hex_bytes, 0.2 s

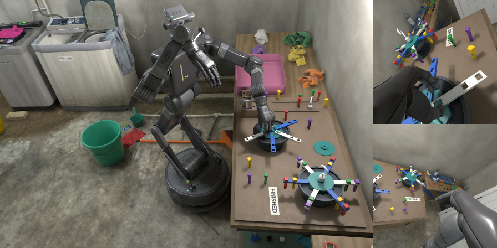R 5 752 1129, 0 100 0, 75 0 -67, 96, tips 15 -12 123, 21 106 124, 4 106 125, -13 107 122, -28 104 102. L 290 1203 1264, -1 100 0, -36 -1 93, 34, tips 15 -22 124, 24 -71 125, 6 -71 125, -10 -40 66, -22 -39 60. Base. Camera 1352, -8 66 75, 99 12 0

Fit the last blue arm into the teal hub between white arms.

8008008008008008000008008008008008008008008008008008008008008008008008008008008008009788028688197F477C81A7F386E7CB800800800800800800800800800
